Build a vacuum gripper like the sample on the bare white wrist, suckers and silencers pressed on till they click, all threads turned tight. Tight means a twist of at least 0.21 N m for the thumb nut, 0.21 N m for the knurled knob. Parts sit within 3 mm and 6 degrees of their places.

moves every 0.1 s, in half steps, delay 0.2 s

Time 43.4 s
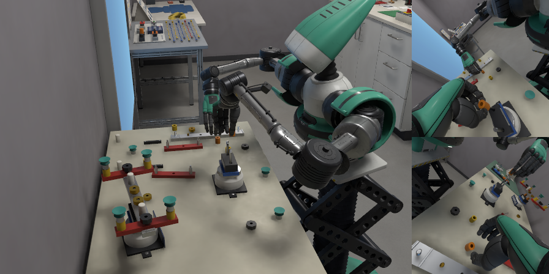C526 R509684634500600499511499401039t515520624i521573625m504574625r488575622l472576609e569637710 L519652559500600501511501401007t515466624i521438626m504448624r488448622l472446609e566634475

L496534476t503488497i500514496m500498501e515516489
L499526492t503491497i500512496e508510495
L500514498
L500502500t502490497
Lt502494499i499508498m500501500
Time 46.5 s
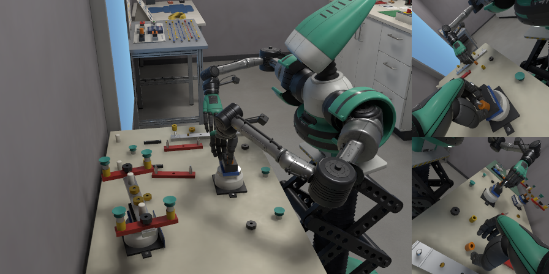C526 R509684634500600499511499401039t515520624i521573625m504574625r488575622l472576609e569637710 L517671551501600503510503401008t516467624i520439625m504449624r488449622l472447609e574644469

R500536500t500504500m500495500r500495500l500496500 L500500500t500501500i499500500m500499500r500499500l500499500
R500544500t500504500i500495500m500495500r500495500l500495500 Lt500502500i499499500m500498500r500498500l500498500
R500540500t500504500i500495500m500495500r500495500l500495500 Lt500502500i500498500m500497500r500497500l500497500
R500526500t500504500i500495500m500495500r500495500l500495500 Lt500502500i500498499m500497500r500497500l500497500
R500512500t500504500i500495500m500495500r500495500l500495500 Lt500505500i500495500m500492501r500493500l500494500
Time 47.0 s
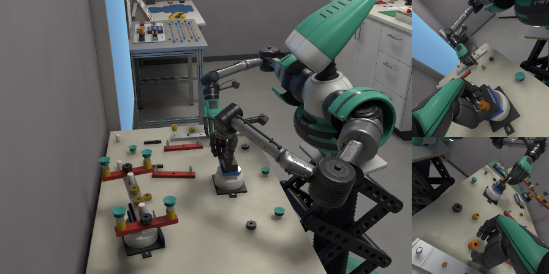C526 R509691634500600500511500401029t515524624i521568625m504568625r488569622l472572609e568637709 L517671551501600503510503401011t515469624i520438626m504448624r488448622l472446609e574644469

R500504500t500504500i500495500m500495500r500495500l500495500 Lt500509500i500490500m500484501r500483500l500485500
Rt500504500i500495500m500495500r500495500l500494500 Lt500507500i500493500r500485500
Rt500504500i500495500m500495500r500495500l500494500 Lm500490501
Rt500499500i501500500m500495500r500495500l500494500 Lr500496500l500494500
Rt500499500m500495500r500495500l500494500
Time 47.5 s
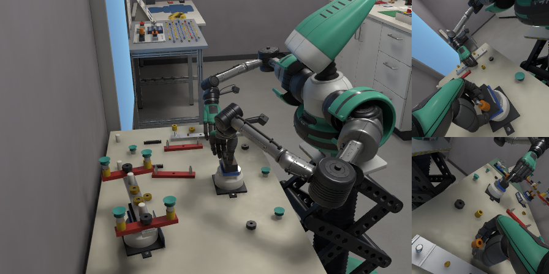C526 R509695634500600500511500401016t515530624i521561626m504560625r488561622l472563609e568637709 L517672551501600503510503401031t515477624i520429626m504433625r488432622l472432609e574644469

Rm500494500r500495500l500494500
Rt500507499i499495499m500499499r500496500l500497500 Li501500500
Rt501510498i499493499
Rm500501499
Rt501509498i500493498m500498499r500498500l500499500
